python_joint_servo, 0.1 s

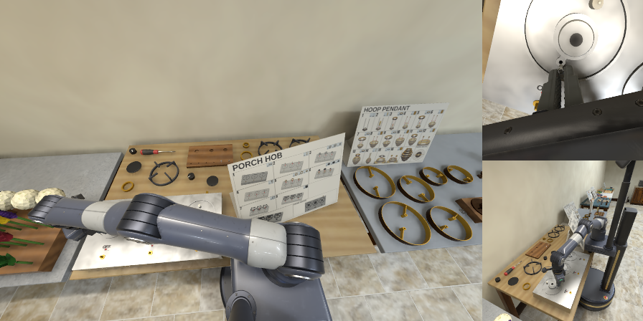R joints -77 80 18 0 82 32, 215 664 104, 0 -1 -100, 70 -71 1, 8. Torso joints 582. Base. Camera 13 150 778, 59 -5 -81, -9 -100 0
arm.servo_j([-1.341, 1.401, 0.315, -0.003, 1.433, 0.567])
arm.gripper.move(0.008)
torso.move(0.582)
base.move(0.000, 0.000, 0.000)

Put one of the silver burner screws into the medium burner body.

arm.servo_j([-1.340, 1.407, 0.317, -0.001, 1.424, 0.566])
arm.gripper.move(0.000)
